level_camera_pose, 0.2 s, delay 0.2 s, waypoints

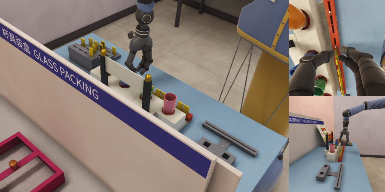R 16 841 1151, -7 100 -7, 80 10 60, 11, tips 0 -18 176, 15 16 178, -15 16 178. Base. Camera 942, 4 65 76, 100 -6 0
R504710538493600493580510560011t500500500i500500500m500500500 B500500500

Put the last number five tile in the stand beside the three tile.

R494708559494600492599505488012i500501500 B500501500
